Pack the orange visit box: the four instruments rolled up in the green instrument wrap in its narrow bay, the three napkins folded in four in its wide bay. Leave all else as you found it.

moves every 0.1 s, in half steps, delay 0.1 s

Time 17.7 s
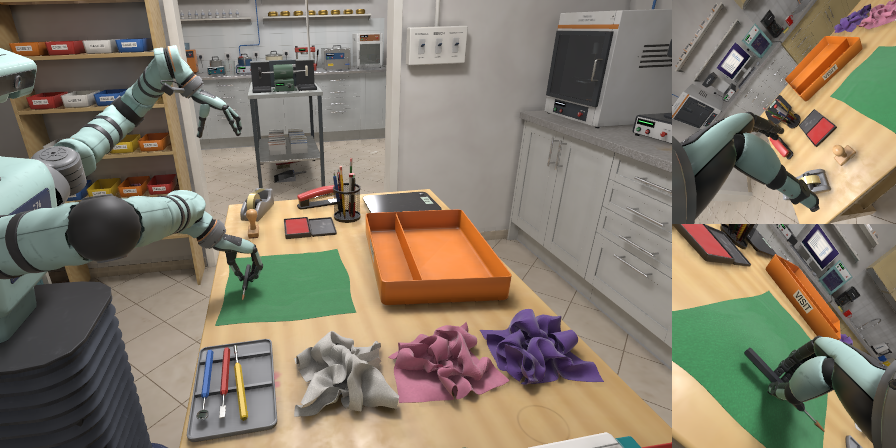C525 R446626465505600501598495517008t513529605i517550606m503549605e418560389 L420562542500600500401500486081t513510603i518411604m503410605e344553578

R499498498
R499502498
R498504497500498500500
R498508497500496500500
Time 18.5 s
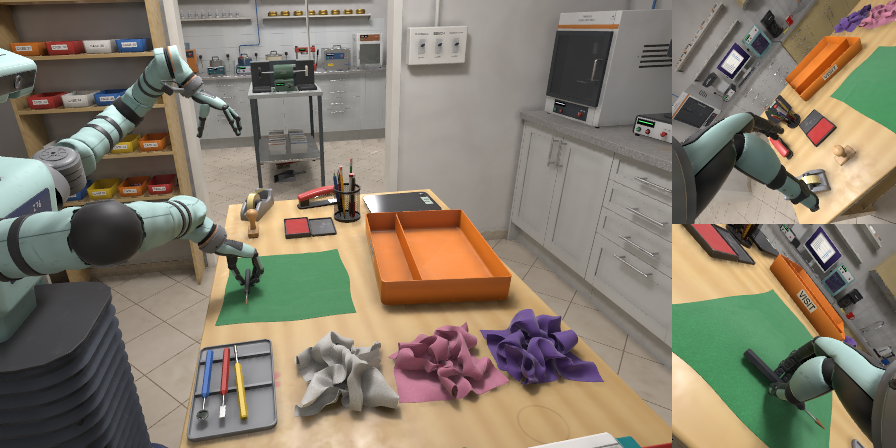C525 R446629465505600501598495520008t512529605i517550606m503550605e419562389 L420562542500600500401500486081t513510603i518411604m503410605e344553578

hold
hold
hold
R499498498t500503499i500498499m500499500
Rt500499500i500499500m500499500
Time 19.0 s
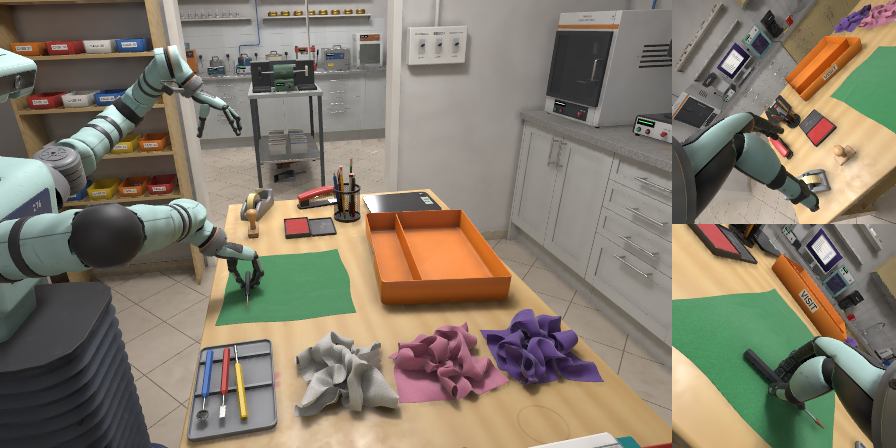C525 R446630465505600501598495521008t512529605i517550606m503550605e419563388 L420562542500600500401500486081t513510603i518411604m503410605e344553578

Ri500501500m500501500
Rt500499500i500502500m500502500
Rt500498500i500503500m500503500
Rt500497500i500503500m500503500
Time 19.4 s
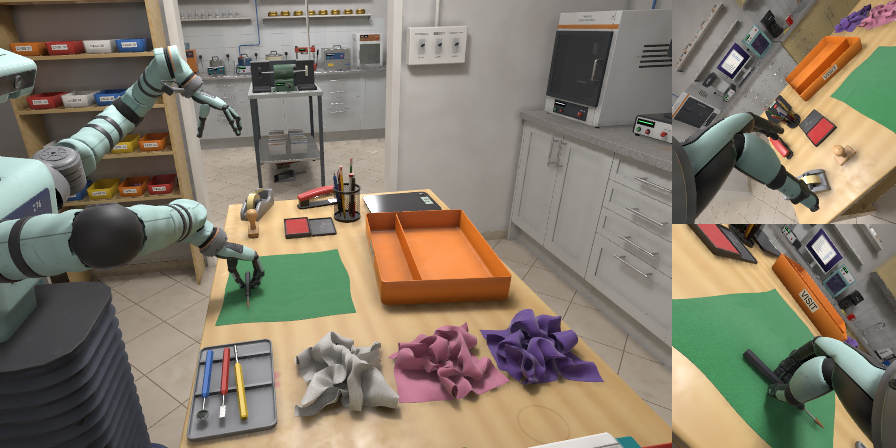C525 R446630465505600501598495521011t512527605i517551606m503551606e419563388 L420562542500600500401500486081t513510603i518411604m503410605e344553578

Rt500497500i500504500m500504500
hold
hold
hold
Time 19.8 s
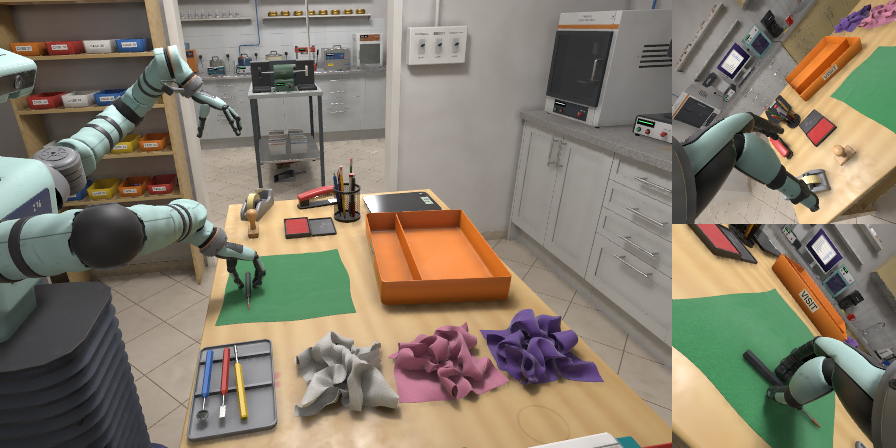C525 R446630465505600501598495521018t512524605i517555606m503555606e419563388 L420562542500600500401500486081t513510603i518411604m503410605e344553578

Rt501500500
hold
Ri500499500
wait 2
R496490498
R496480498500498500500
R498470497
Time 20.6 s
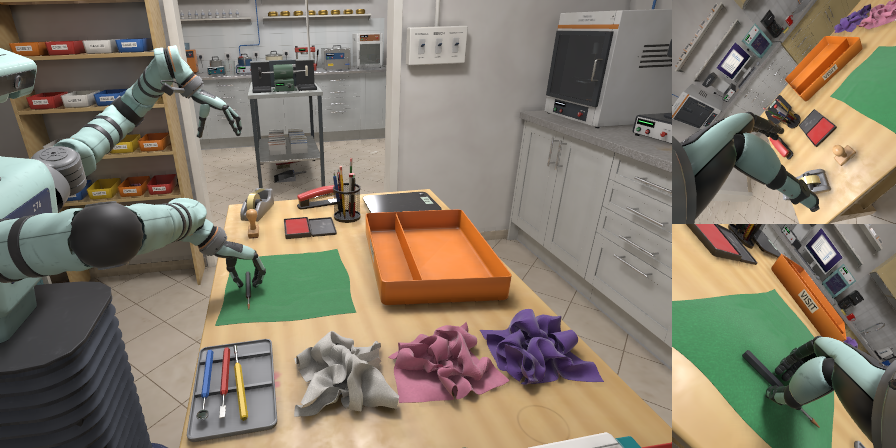C525 R446629465505600501598495521019t513524605i517555606m503556606e419562388 L420562542500600500401500486081t513510603i518411604m503410605e344553578

R498464494
R501460483
R504460469502500499500
R509466447
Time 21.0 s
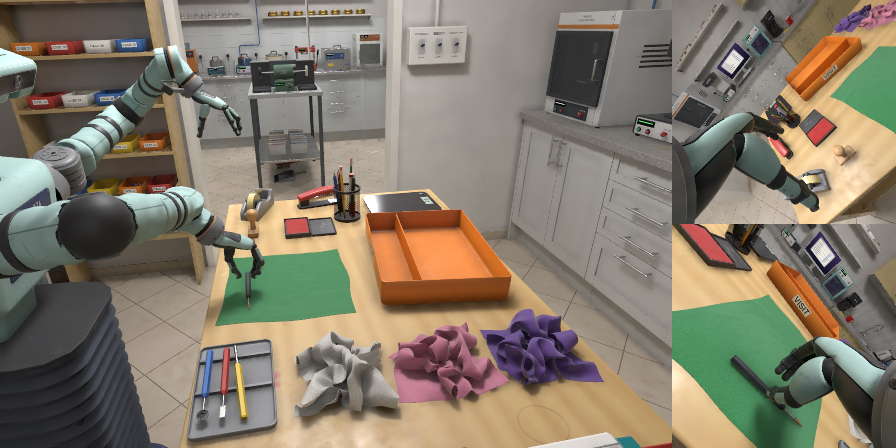C525 R446622463505600501597495522019t513524605i517555606m503556606e418558386 L420562542500600500401500486081t513510603i518411604m503410605e344553578

R511474429
R511482417501498502500
R511490413504496502500
R513494409504496502500
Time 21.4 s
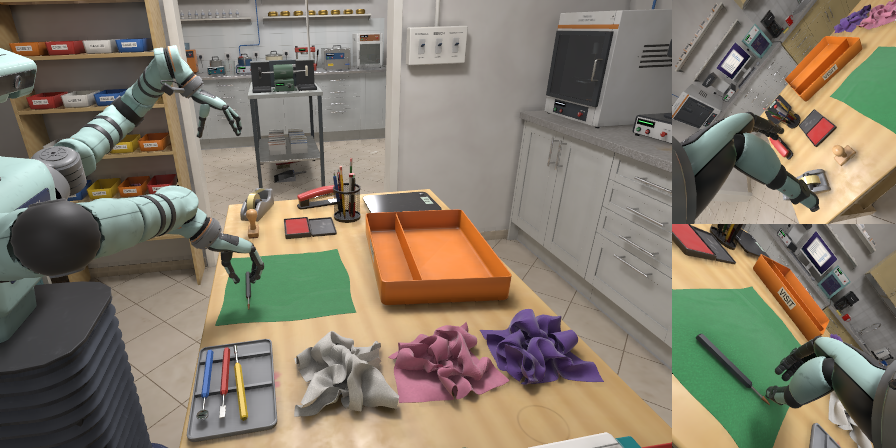C525 R449617450505600502597494522019t513524605i517555606m503556606e414555371 L420562542500600500401500486081t513510603i518411604m503410605e344553578

R514494403504498502500
R514494399504498502500
R514494396504498502500
R515496398503498501500
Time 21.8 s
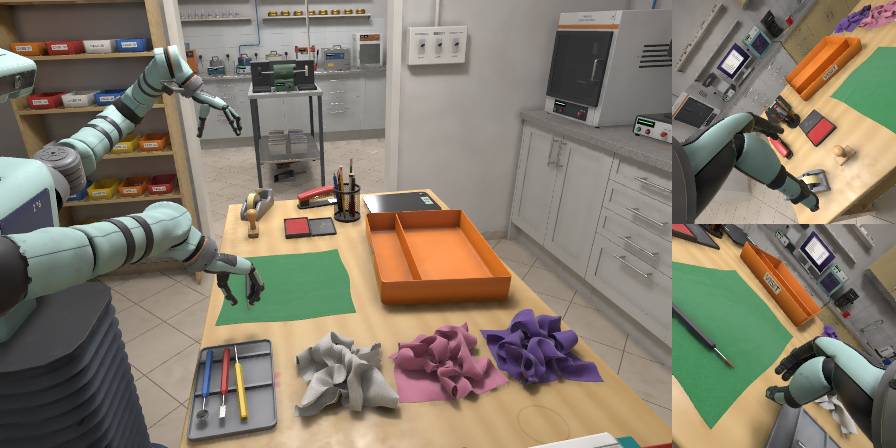C525 R452617426504600506597495525019t513524605i517555606m503556606e405556351 L420562541500600500401500486081t513510603i518411604m503410605e344553578

R514496399504498500500
R513496401506496501500
R512496407
R510496415503498501500
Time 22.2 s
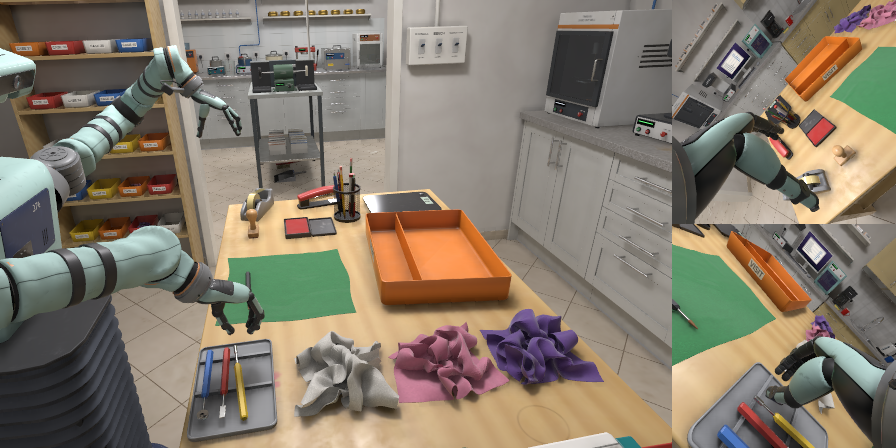C525 R456616404503599510596494527019t513524605i517555606m503556606e391557336 L420562541500600500401500486081t513510603i518411604m503410605e344553578

R511496424504498502500
R508498435504498502500
R506504446503498501500
R504516455
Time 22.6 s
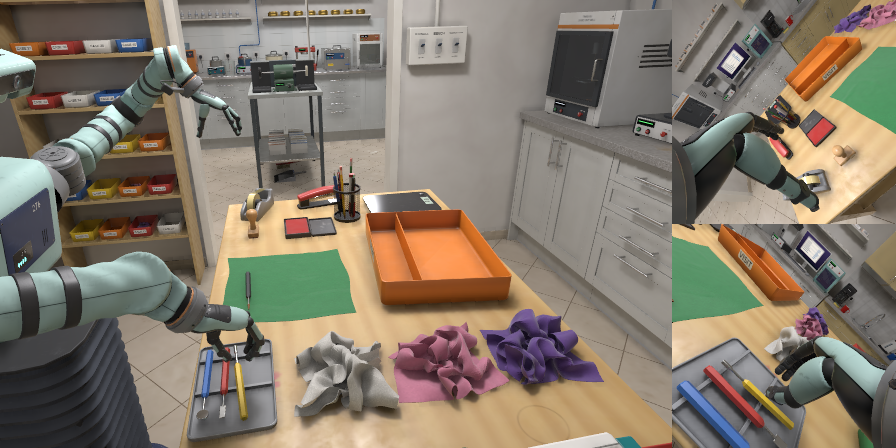C525 R458616389502599513596495529019t513524605i517555606m503556606e381557329 L420562541500600500401500486081t513510603i518411604m503410605e344553578

R502528463
R500528474
R499522484
R498512494
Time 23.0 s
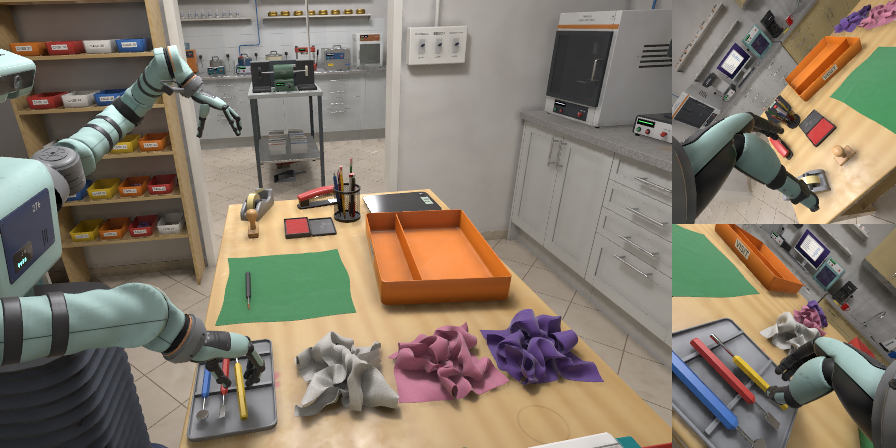C525 R459622381502599513596495529019t513524605i517555606m503556606e379558327 L420562541500600500401500486081t513510603i518411604m503410605e344553578

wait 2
R497496499
hold
R498500501
R498504501
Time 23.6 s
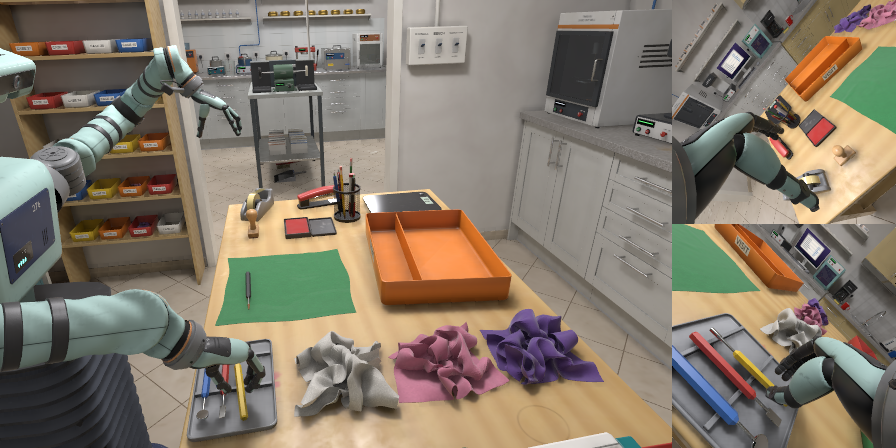C525 R459623381502599513596495529019t513524605i517555606m503556606e379559327 L420562541500600500401500486081t513510603i518411604m503410605e344553578

R498510501
R498512504
R498512504
R497512502
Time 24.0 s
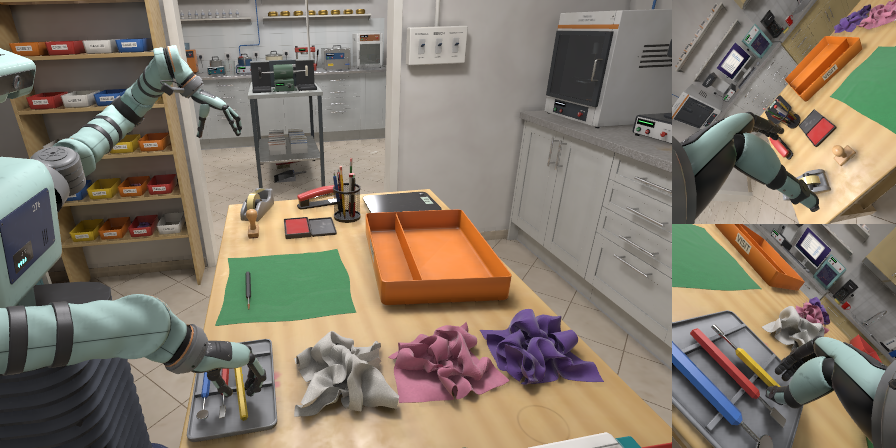C525 R459626381502599513596495529019t513524605i517555606m503556606e380560327 L420562541500600500401500486081t513510603i518411604m503410605e344553578

R498510501
R498506501
hold
hold
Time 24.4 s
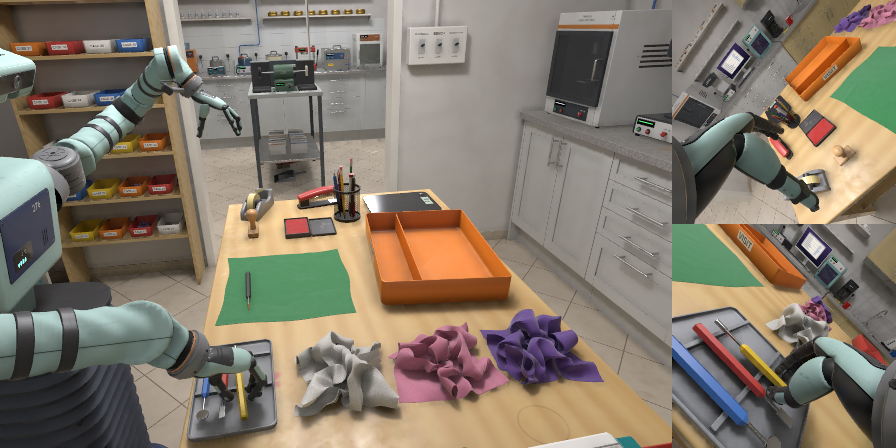C525 R459628382502599513596495529019t513524605i517555606m503556606e380561327 L420562541500600500401500486081t513510603i518411604m503410605e344553578

R497498499
hold
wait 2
R497498502
hold
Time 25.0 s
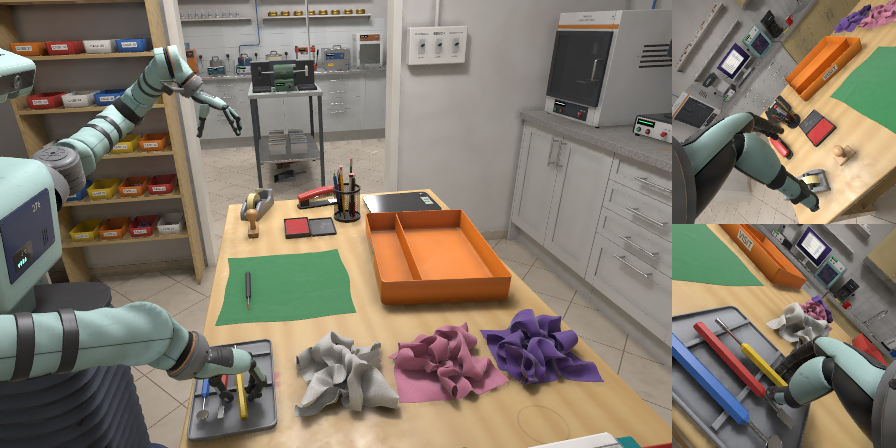C525 R459629382502599513596495529019t513524605i517555606m503556606e380561327 L420562541500600500401500486081t513510603i518411604m503410605e344553578

hold
R498496501
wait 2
Rt500506500i501494500m501494500
hold
Rt500506500i500494500m500493500
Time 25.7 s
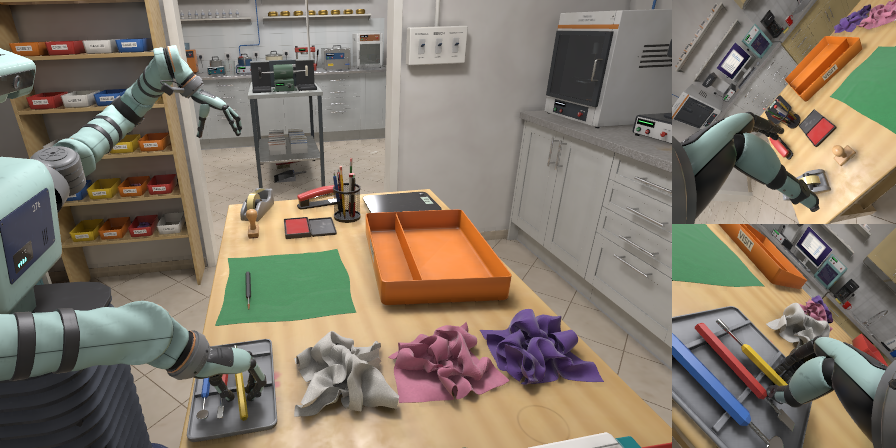C525 R459629382502599513596495529014t513526605i518552606m503553606e381561327 L420562541500600500401500486081t513510603i518411604m503410605e344553578

Rt500502500m500493500
Rt500503499i500497499m500498499
Rt501508497i500495498m500498498
Rt501510497
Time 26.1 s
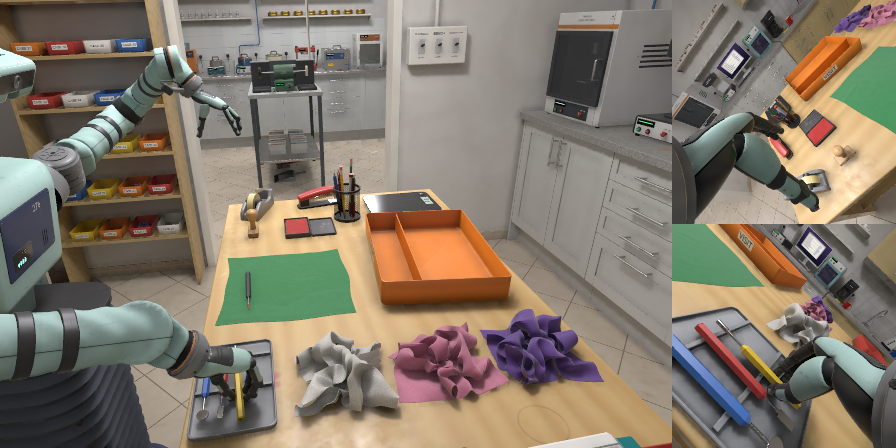C525 R459629382502599513596495529009t513527605i518549606m503549606e381561327 L420562541500600500401500486081t513510603i518411604m503410605e344553578

Ri499494498m500497498
Rt500509498
hold
hold
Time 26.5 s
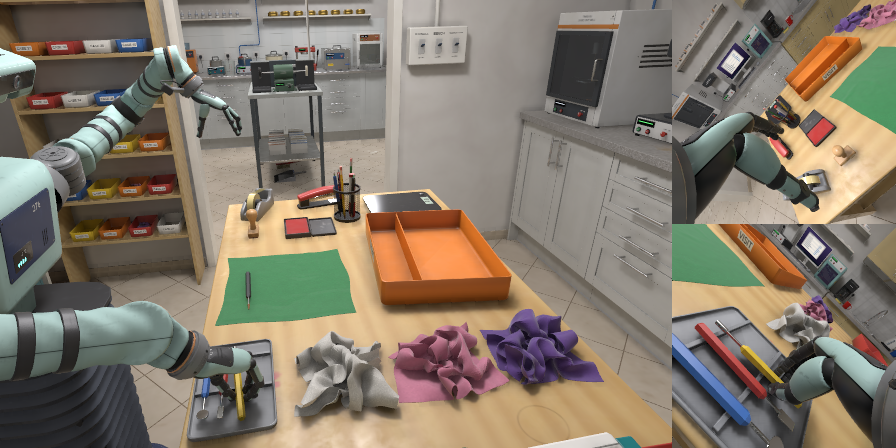C525 R459629382502599513596495529008t513528605i518549606m503549605e381561327 L420562541500600500401500486081t513510603i518411604m503410605e344553578

R498492501
R498488501
R497482499
R497476499
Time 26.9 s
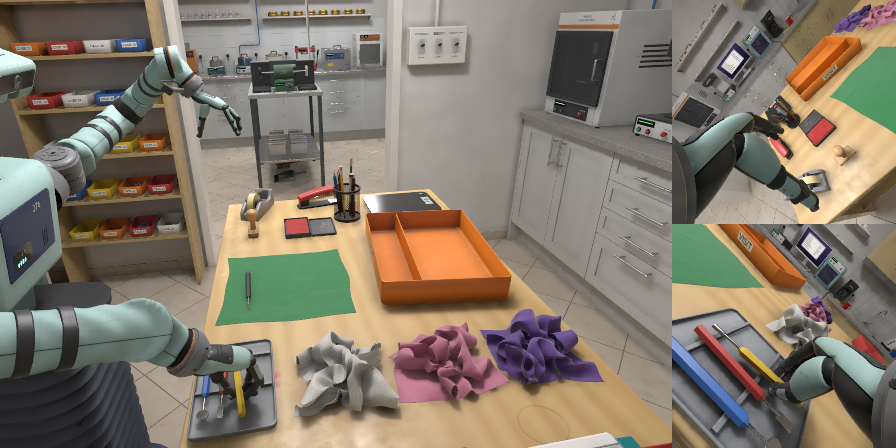C525 R459628382502599513596495529007t512528605i517548605m503549605e380560327 L420562541500600500401500486081t513510603i518411604m503410605e344553578

R498474501
R500474504497502499500
R497472518
R495470537496504498500
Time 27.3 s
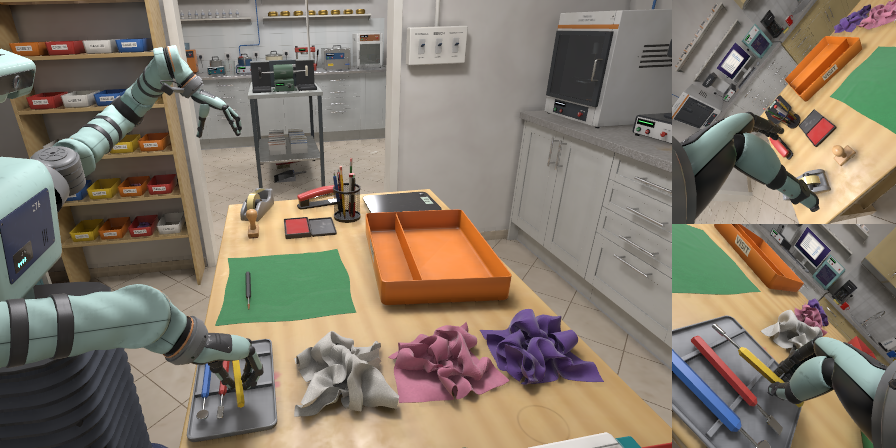C525 R459623383502599512596495528007t512528605i517548605m503549605e380559327 L420562541500600500401500486081t513510603i518411604m503410605e344553578

R493472556494504499500e530490521
R492476569494504499500e539488527
R492484574
R491490575497502499500
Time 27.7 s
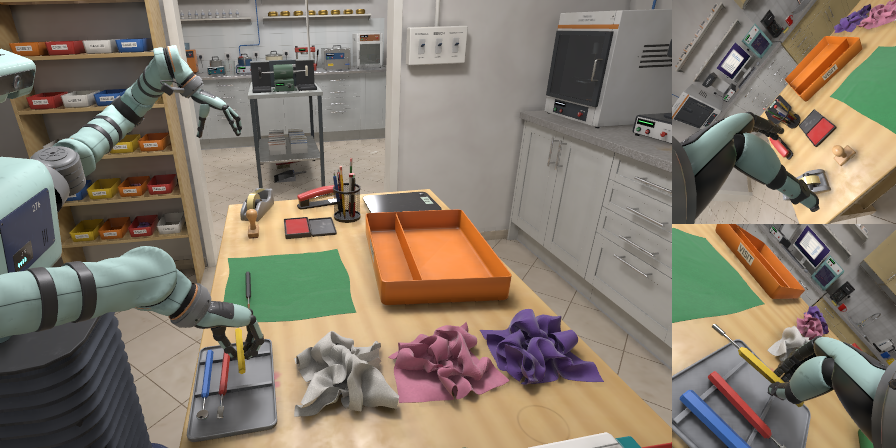C525 R458618396503600508597495526007t512528605i517548605m503549605e385557331 L420562541500600500401500486081t513510603i518411604m503410605e344553578

R492496581497504499500t501509497m500498500
R493498590496504498500
R490500596
R490498604497502499500
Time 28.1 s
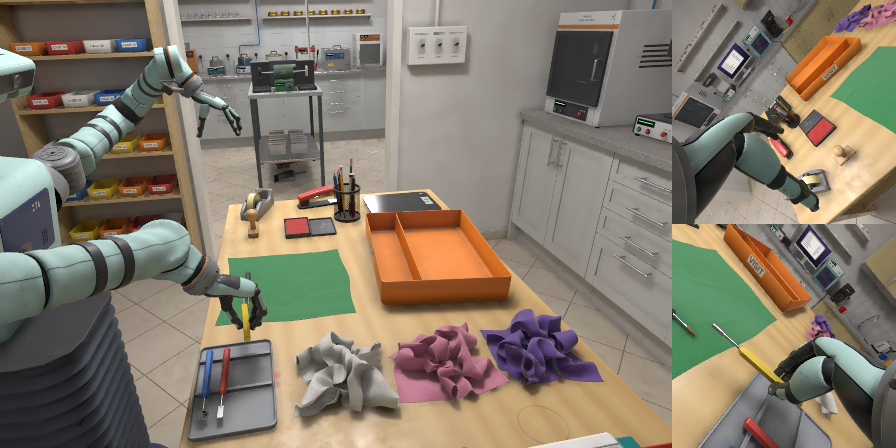C525 R457618414504600506597495523007t512529605i517548605m503549606e396557340 L420562541500600500401500486081t513510603i518411604m503410605e344553578

R491500605497504499500
R491500605
R491502601499502498500
R490502596496502498500
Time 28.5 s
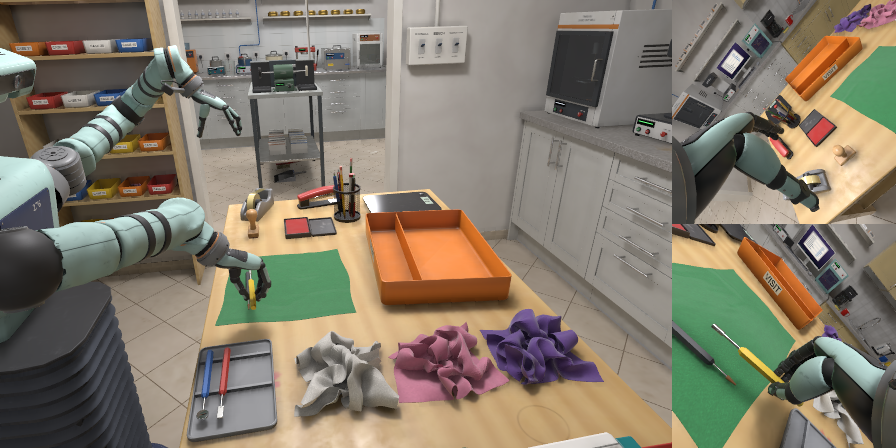C525 R456618435504600504598495521007t512529605i517548605m503549606e409558358 L420562541500600500401500486081t513510603i518411604m503410605e344553578

R491502586496502498500
R490504577499504498500
R492506565
R492508550499502498500
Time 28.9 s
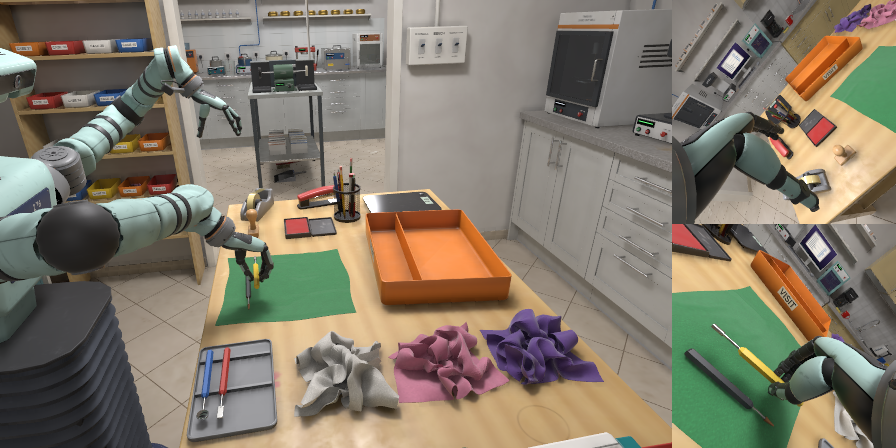C525 R454620456505600501598495519007t512529605i517548605m503549606e416558377 L420562542500600500401500486081t513510603i518411604m503410605e344553578

R493518538
R493528530
R494528520
R496520512
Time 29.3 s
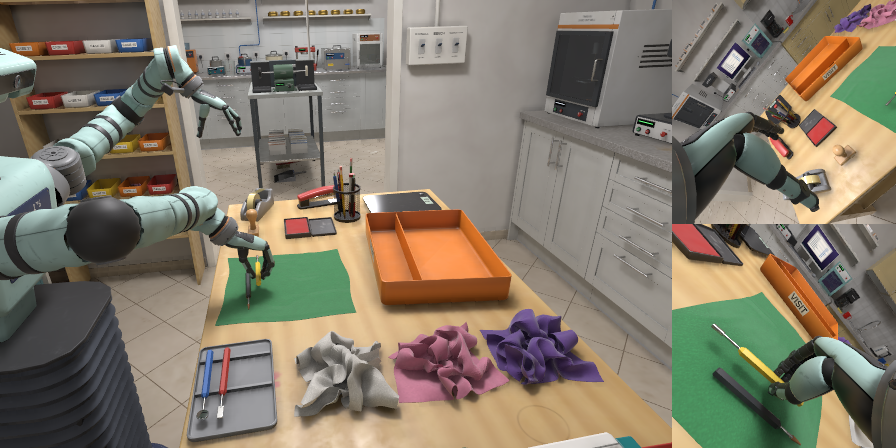C525 R453624464505600500598495518007t512529605i517548605m503549606e418560388 L420562542500600500401500486081t513510603i518411604m503410605e344552578

R498508504
hold
R498498497
hold
hold
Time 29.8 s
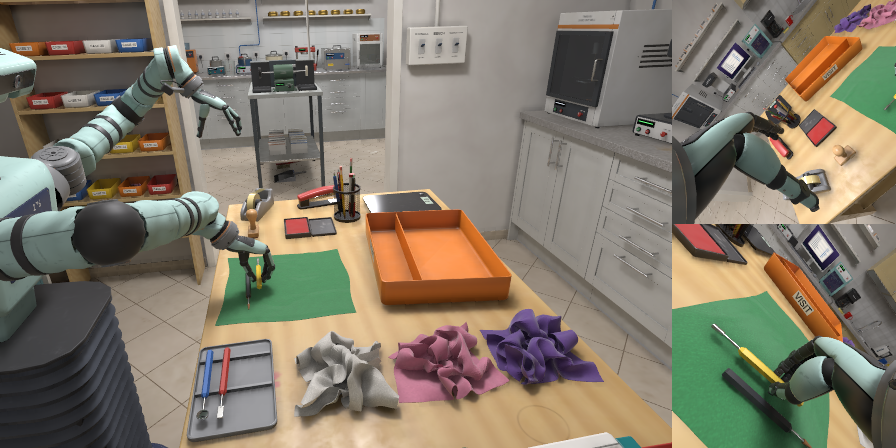C525 R453627466505600500598495518007t512529605i517548605m503549606e419562390 L420562542500600500401500486081t513510603i518411604m503410605e344552578

hold
hold
R500496496
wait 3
R497502499500498500500
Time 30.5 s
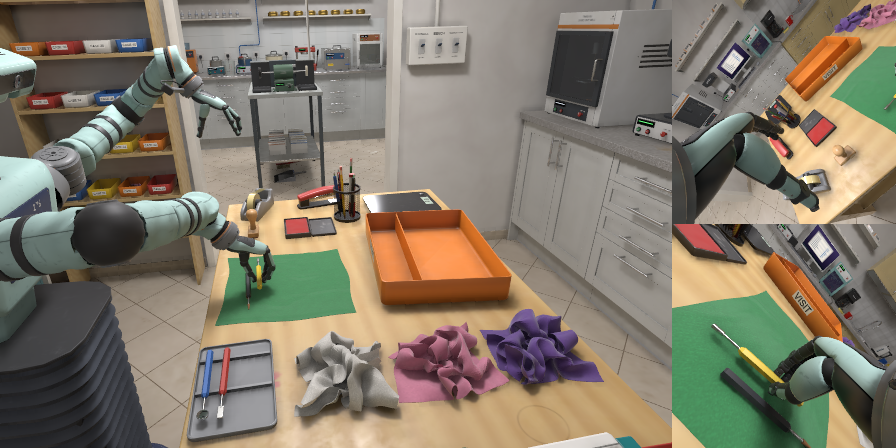C525 R453627466505600500598495518007t512529605i517548605m503549606e419562390 L420562542500600500401500486081t513510603i518411604m503410605e344553578

R496508498
R498510497503498501500
R498510497503496501500
hold
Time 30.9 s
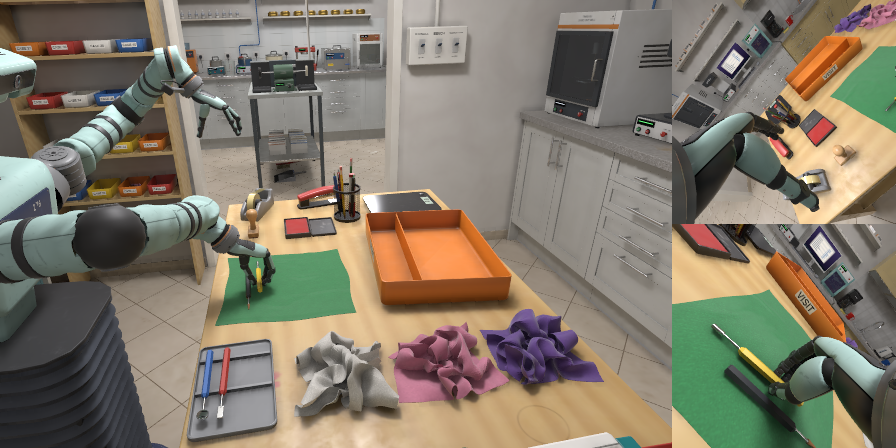C525 R453630466505600501598495520007t512529605i517548605m503549606e419564389 L420562542500600500401500486081t513510603i518411604m503410605e344553578

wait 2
Rt500507498i500497499
Rt500502500i500499500m500499500
R500498500t500499500i500501500m500501500
Rt500499500i500501500m500502500
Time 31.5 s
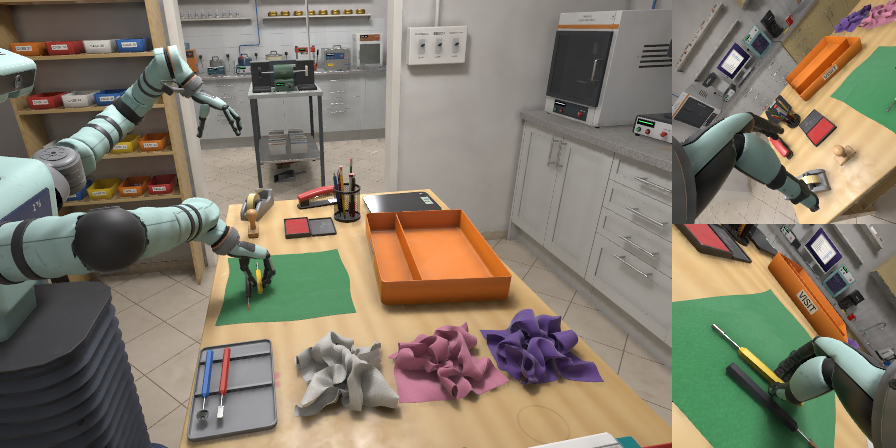C525 R453630466505600501598495521008t512528605i517549606m503549606e419565389 L420562542500600500401500486081t513510603i518411604m503410605e344553578

R502496499t500498500i500502500m500502500
Rt500498500i500503500m500503500
R499496498499502498500t500495500i500505500m500505500
Rt501497500
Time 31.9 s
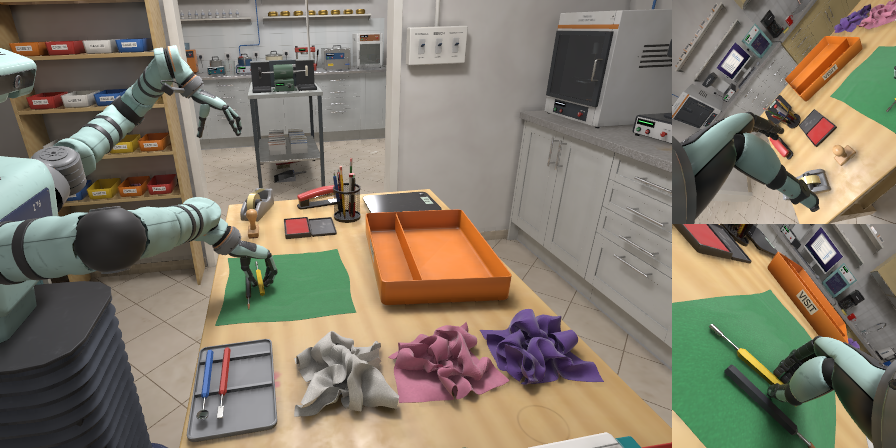C525 R453630466505600501598495521012t512526605i517551606m503552606e419565389 L420562542500600500401500486081t513510603i518411604m503410605e344553578

R499496498500500500500
hold
hold
R498490497m501500499
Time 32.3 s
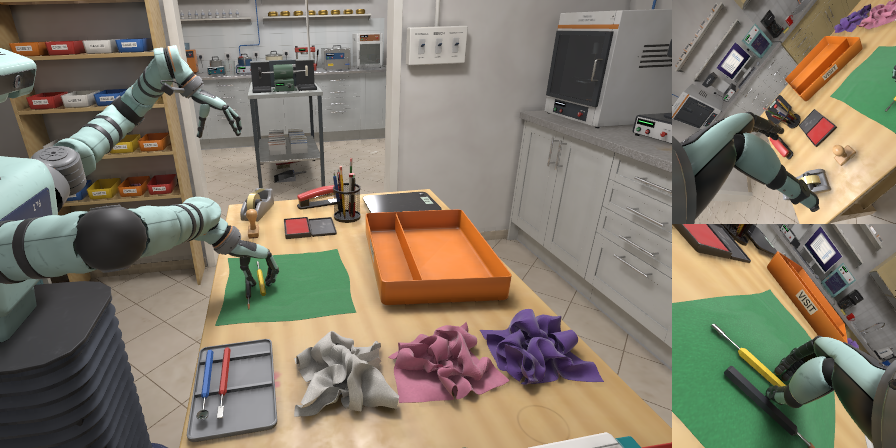C525 R453630466505600501598495520019t513523605i518555606m503556606e419564390 L420562542500600500401500486081t513510603i518411604m503410605e344553578

R498480497
R500468496
R499462491
R495460474
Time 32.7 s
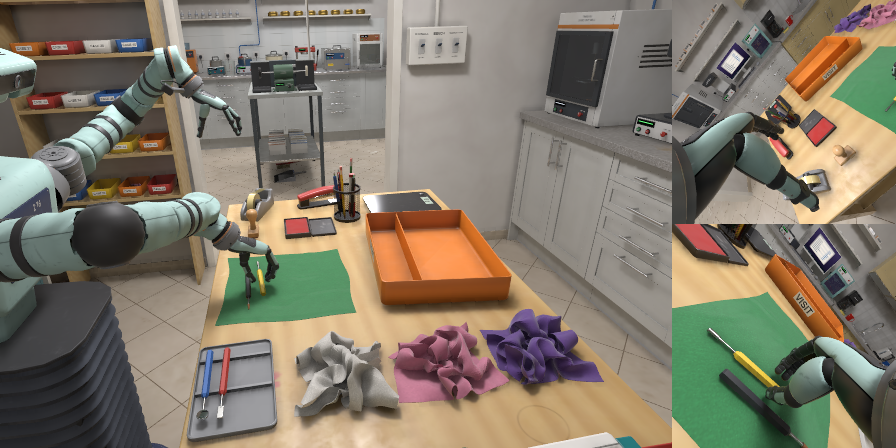C525 R453626466505600501598495520019t513523605i518555606m504555605e419562389 L420562542500600500401500486081t513510603i518411604m503410605e344553578

R496458453
R496468434
R494478421
R494486409
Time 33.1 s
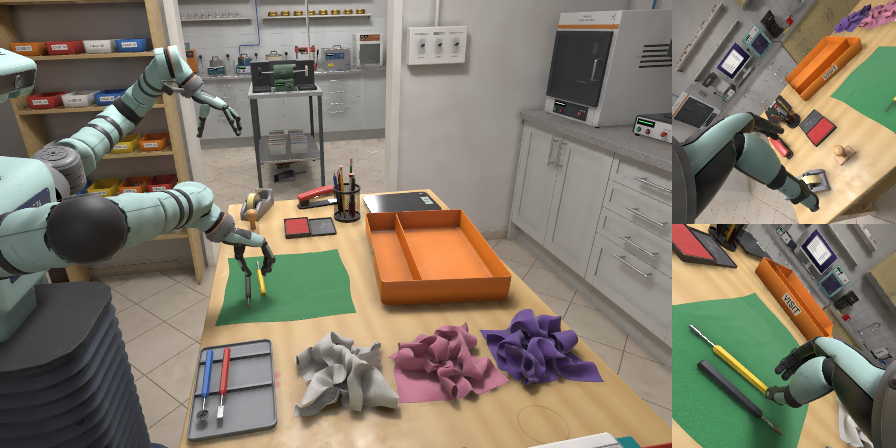C525 R453619457506600501598494520019t513523605i518555606m504556605e417557380 L420562542500600500401500486081t513510603i518411604m503410605e344552578

R492490403
R491494397498502501500
R491494389
R491494389500502500500
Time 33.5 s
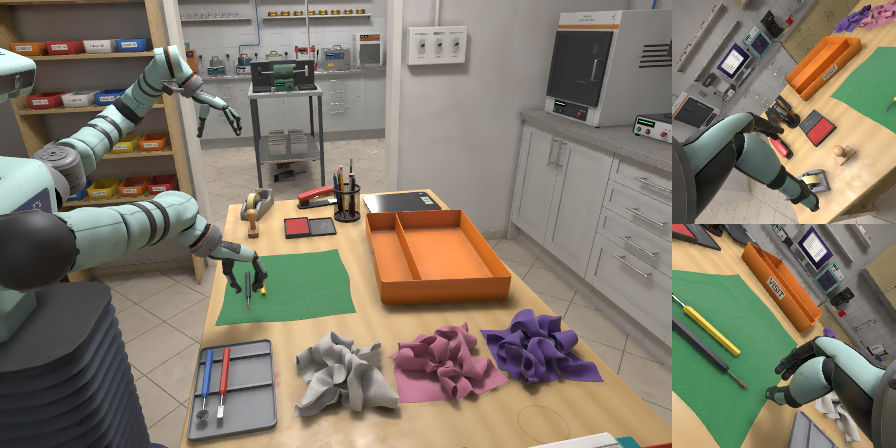C525 R452617440506600501598494520019t513523605i518555606m504556605e410555360 L420562541500600500401500486081t513510603i518411604m503410605e344553578

R492496391
R494498397499502503500
R495496406
R494496421498502501500
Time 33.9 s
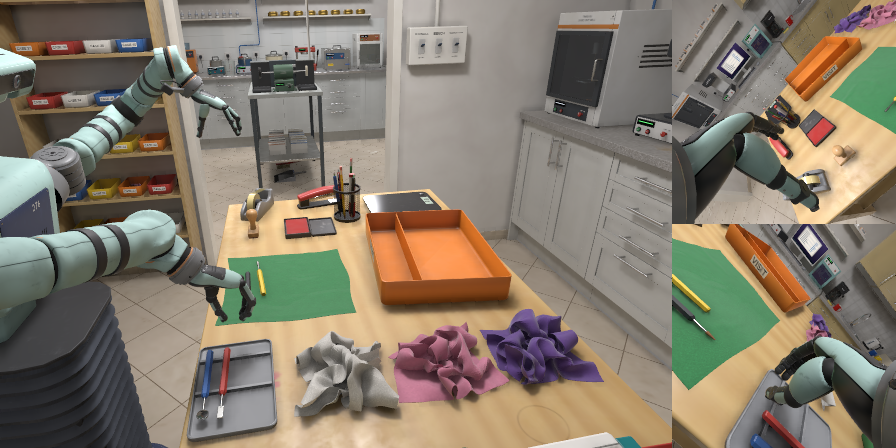C525 R450616413506600502598494519019t513523605i518555606m504556605e396554341 L420562541500600500401500486081t513510603i518411604m503410605e344553578

R497500436
R497514447
R497526459500502500500
R499528472
